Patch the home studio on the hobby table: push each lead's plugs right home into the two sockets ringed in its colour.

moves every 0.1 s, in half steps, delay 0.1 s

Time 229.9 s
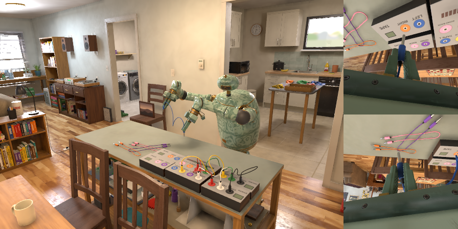C517 R479621710451578461580522444013e524611793 L513633613445583486519497402013e602605585

R512544508484516473500 L508480458505492503500
R507526504485512479500 L503490481
R503512502489508488500
L502498501
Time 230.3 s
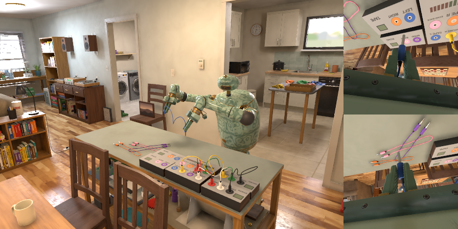C517 R481630711461581457575502434013e524616797 L515629605444582487523500403013e608605582

R503498499498500499500
hold
hold
hold
B502501504
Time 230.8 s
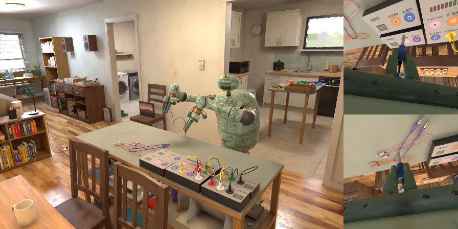C517 R481630711461581456575500434013e525617797 L515629605444582486523500403013e608605582

B506502511
B509504518
B513506524
B515508530
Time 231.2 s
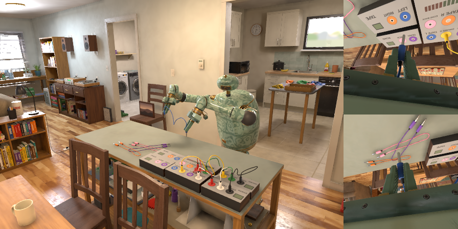C517 R480630705463581455577500436013e521617792 L517629600445582485526500403013e610605579

B517508534
B518508535
B519509535
B518509534
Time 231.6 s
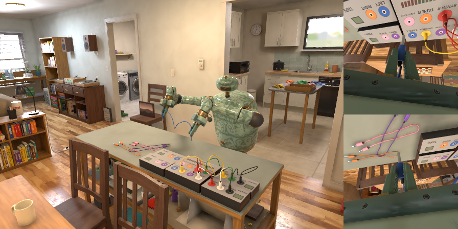C517 R477630683467581451583500444013e508617774 L523629582446582479535500406013e618605571

B516508531
B513506527
B510505521
B507503513
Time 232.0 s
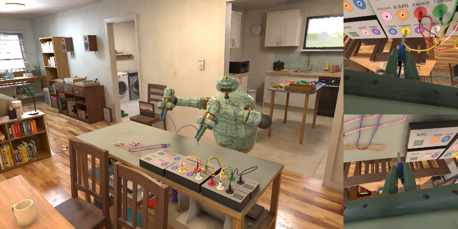C517 R475630662472581449588500452013e499617755 L531630565449582475544500410013e627605564

B503501506
hold
hold
hold
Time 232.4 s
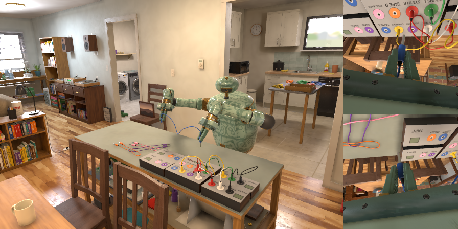C517 R475630656473581448589500454013e496617750 L534630562449582473546500411013e630605562

hold
hold
hold
hold
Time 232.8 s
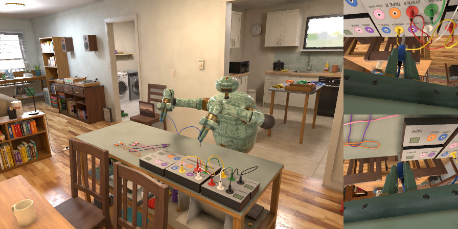C517 R475630656473581448589500454013e496617751 L534629562449582473546500411013e629605562

hold
hold
hold
hold
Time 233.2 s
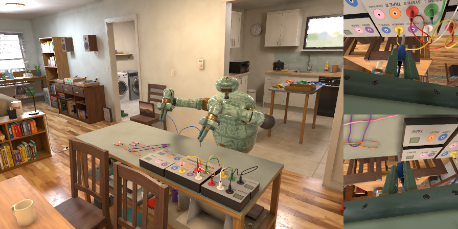C517 R475630656473581448589500454013e496617751 L534629562449582473546500411013e629605562

R512502482500498500500 L480496501
R522508459500496500500 L455494500
R530516436500496500500 L430494498
R539520418500496500500 L414494497
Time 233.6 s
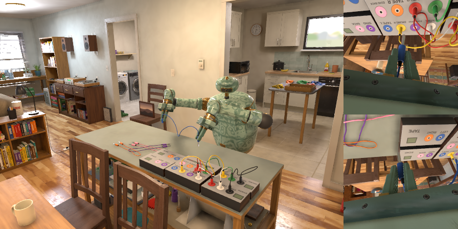C517 R478631652474581448590500456013e496617747 L529629562450582473546500411013e625605563

R545522412500496500500 L406494499
R546522411500496500500 L406498499
R543524411498496499500 L411510497
R543526411498496499500 L421530497500500500500
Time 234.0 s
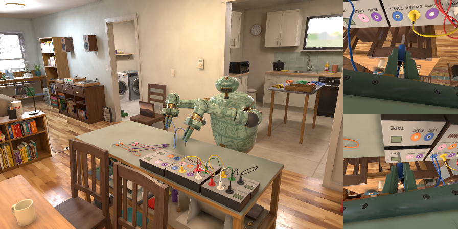C517 R486636633476582448591500458013e496617730 L509628561450583474546500411013e606604569

R542530413 L447558494
R542532413500496500500 L474582493
R541536415 L488592492
R537544417 L490590493e498540496
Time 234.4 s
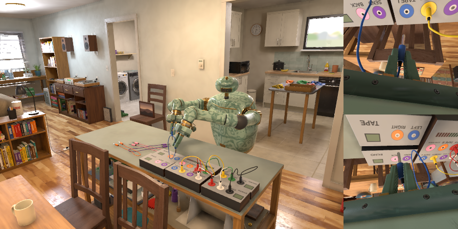C517 R495643614478582447592500461013e501619712 L497640560450583474546500411012e595610574

R528558427497498501500 L491570496
R520566444 L495544497
R509558468 L498520499
R501542487
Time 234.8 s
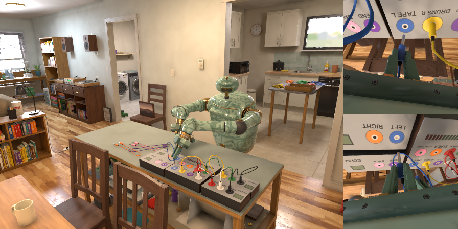C517 R501655598478582447593500462013e507625698 L495656558450583474547500411012e594617574

R499522497
hold
L502498501
hold
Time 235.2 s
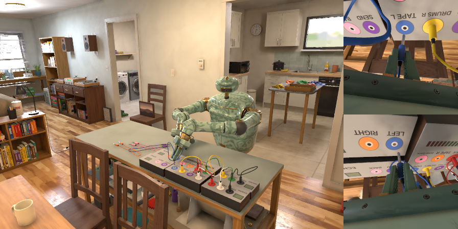C517 R502661596478581446593500462013e509629697 L495657558450583474546500411012e594618574

R499500502 L502500501
R495510504 L501508503
R491520506 L502514504
R492522505 L502514504
R498516503 L502510501
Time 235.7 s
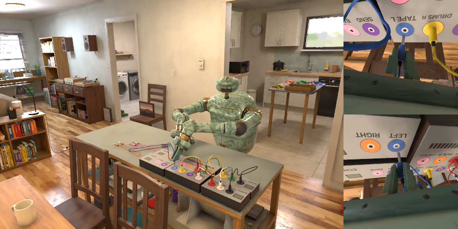C517 R500664597478582446593500462013e508630698 L495659559450583474546500411012e594618574

R502512501 L503510499
R502512501 L502510501
R502514501 L502510501
R502512501 L500510500
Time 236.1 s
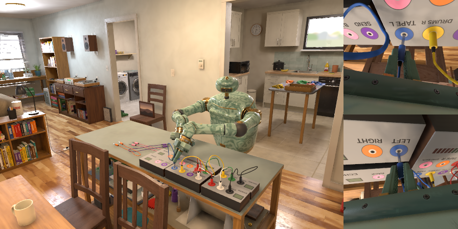C517 R500667597478582446593500462013e508632698 L495661559450583474547500411012e594620574

R500510500 L500508500
hold
hold
hold
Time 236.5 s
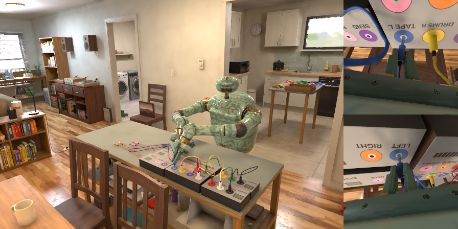C517 R500669597479582446593499463013e508634698 L495663558450583474547500412012e594621574

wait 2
R500508500 L502510501
R500520500 L500522500
R499526497 L499528502
R498528496 L497528501501500498500
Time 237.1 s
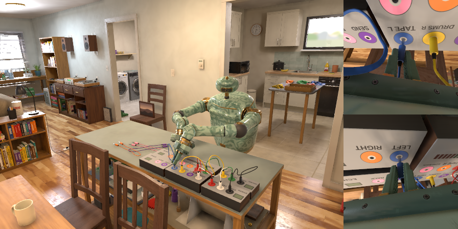C517 R500671597478581446593500462013e509635699 L495665558450582474547500412012e594622574

R498530496 L497528501
R498538496 L497536501
R498542496 L497544501
R497534498 L497540501
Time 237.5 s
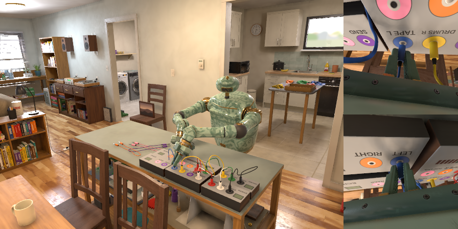C517 R500674597477581445593501462013e509637699 L495668558450582473547500412013e594624574

R497532498 L497532501
hold
hold
R499520497 L499520502
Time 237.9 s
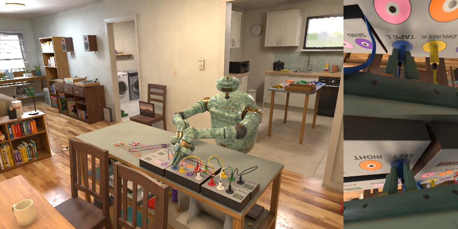C517 R500675597477580444593501463013e509638699 L495669558449582473547500412013e594625574

R503510499 L500508500
R502502501 L502502501
R503496502 L502496501
hold
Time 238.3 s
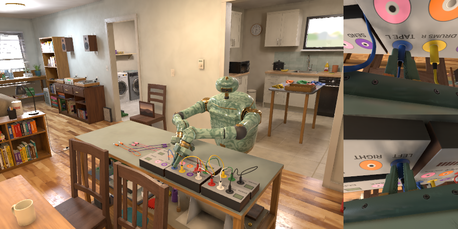C517 R500675597477581446593501462013e509638699 L495669558450583474547500412012e594624574

hold
hold
hold
R503498502501500498514 L503498502500500500514
hold
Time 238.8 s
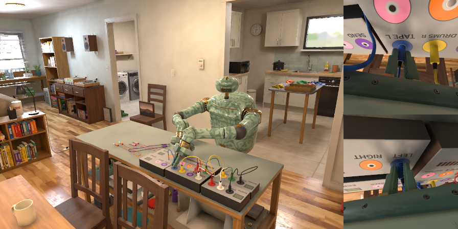C517 R500675597478581446593501462013e509637699 L495669558450583474547500412012e594624574

hold
hold
L500502500
hold
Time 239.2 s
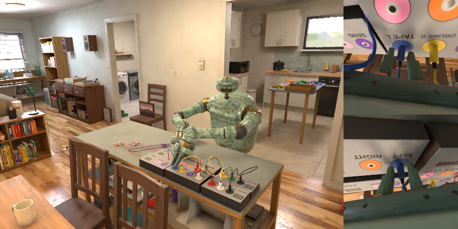C517 R501675597478582446593500462027e509637699 L495669558450583474547500412026e594624574

R502496504 L503496502
R506484513 L510482507
R509466523 L521464511
R515444536 L535444520e529464481
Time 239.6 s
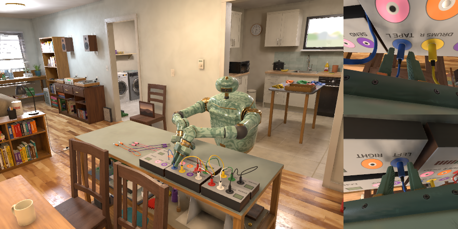C517 R501672598478582446593500462027e508636700 L496666559450583474547500412026e595623573

R519428548 L544430524
R521422552 L548424526
R521422552 L548422526
R520424551 L548422526
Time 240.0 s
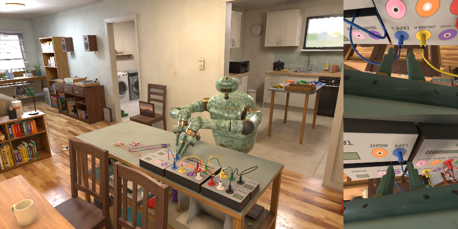C517 R505657608478581446593500462027e503629706 L505651564450583474546500411026e603615569

R519428548 L544426524
R517444537 L535444520
R511462524 L523464512
R505482510 L511482505
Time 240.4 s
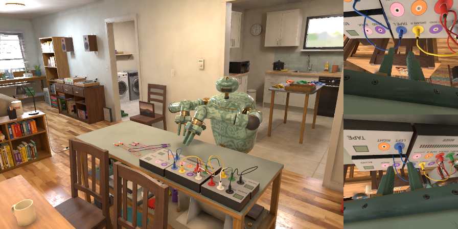C517 R509644617478581446592500462027e500620713 L514638569450583474546500411026e610608567

R501494503 L503494502
hold
hold
hold
R502500501 B500495504
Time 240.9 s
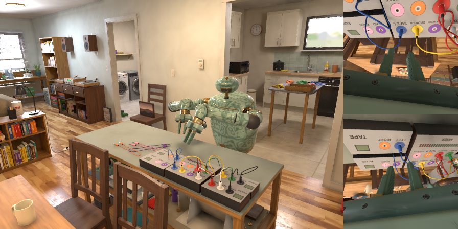C517 R509642618478582446592500462027e500618714 L515636569450583474546500411026e611606567

B500485511
B500475520
B501465527
B502457533
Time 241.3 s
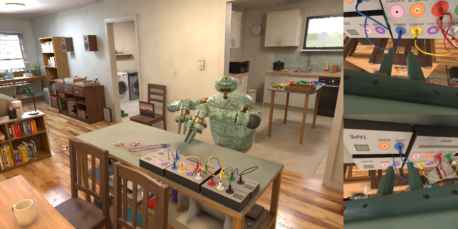C517 R509642619480582446594500465027e497618714 L516637570451583473549500413026e612606571

B502449540
B502443545
B503438549
B503435551
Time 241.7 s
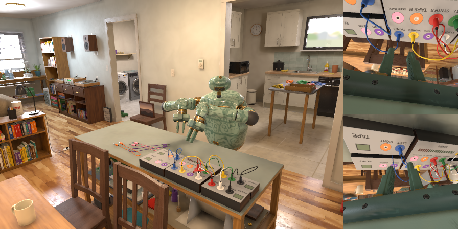C517 R507642622486582444597500476027e484618716 L520637575455583467559500419026e615606587

B503433552
B503432552
B503434551
B503438549
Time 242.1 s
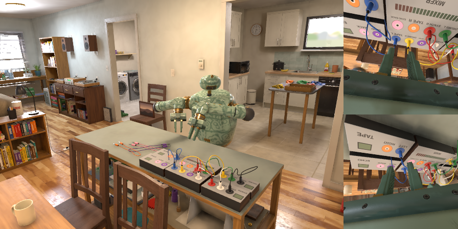C517 R504642627495582442600500492027e466618716 L524636582460583460571500429026e616606609

B503443545
B502449540
B501457533
B501466526
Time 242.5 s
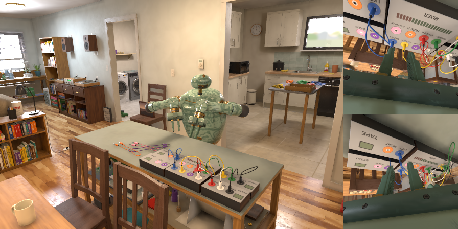C517 R501642631504582442600499506027e451618713 L527636589466583455580500440026e614606628

B501475520
B500485512
hold
hold
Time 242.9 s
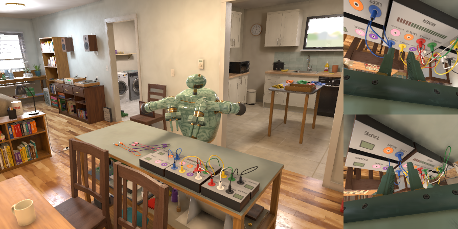C517 R499642632507582443599499512027e445618712 L527637592469583453584500445026e613606637

hold
hold
hold
hold
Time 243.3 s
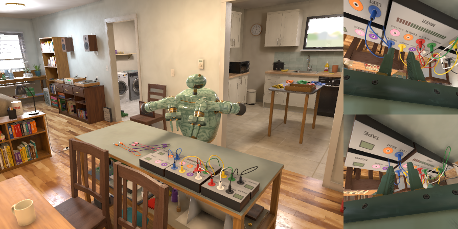C517 R499642632507582443599500512027e445618712 L528637592469583453584500445026e613606637

L502498501
hold
hold
R495500504505500508500
R488504507510498514500
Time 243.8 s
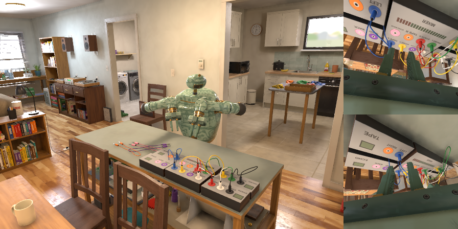C517 R499643633507582443599500512027e445618712 L528636592469583453584500445026e613606637

R474508514516498520500
R455512521521496526500
R439514527525496528500
R432516532525496528500
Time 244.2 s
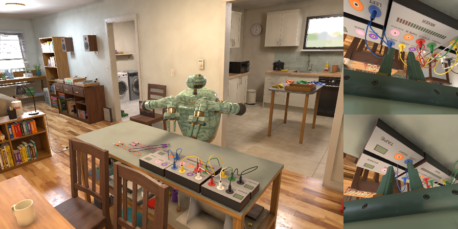C517 R492645636494589454598514515027e446613711 L528636592469583453584500445026e613606637

R422520535526496526500
R418520538527494525500
R413522539528494523500
R409522541531494522500
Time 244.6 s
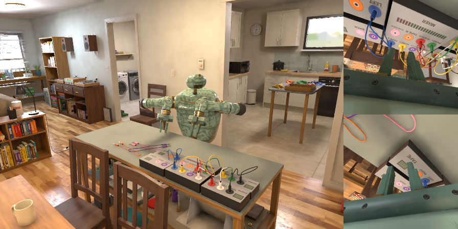C517 R474649644478593472593529523027e443609715 L528636592469583453584500445026e613606637

R408522543532494521500
R407522545531492518500
R405524543531492518500e480510520
R402526544532494516500e482514517
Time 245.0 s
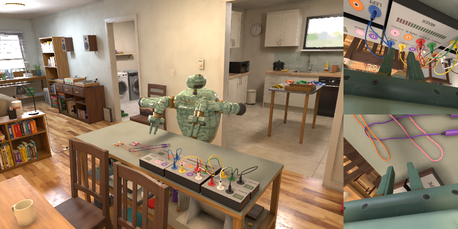C517 R454654653466594493587534536027e438608720 L528636592469583453584500445026e613606637

R401526546533494515500e483510520
R404526545535494513500e485512519
R406526546534494510500e487516513
R406530546534494510500e488520511
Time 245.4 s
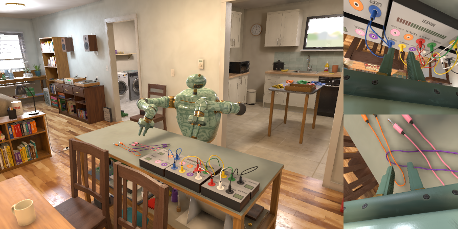C517 R433660663457589514581532549027e434611724 L528636592469583453584500445026e613606637

R407530545535494508500
R410530544536494507500e497514505
R414532544536496504500e500516500
R420532543536496504500e504516493
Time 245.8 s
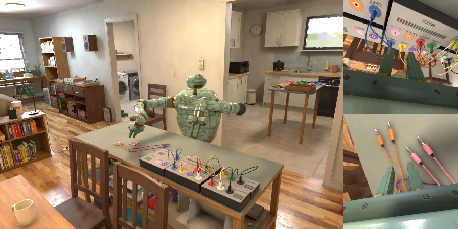C517 R413666673452580536578520559027e432615726 L528636592469583453584500445026e613606637

R429534540537496502500
R442534534533496500500
R464528522524498499500
R481518514517498499500
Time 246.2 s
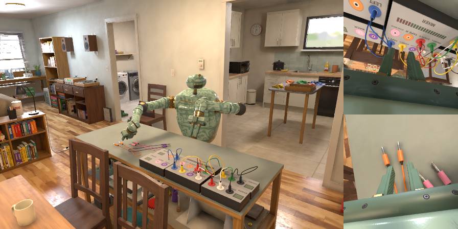C517 R398673681452569554577504564027e434621723 L528636592469583453584500445026e613606637

R497508505
hold
R500500500500500500500
hold
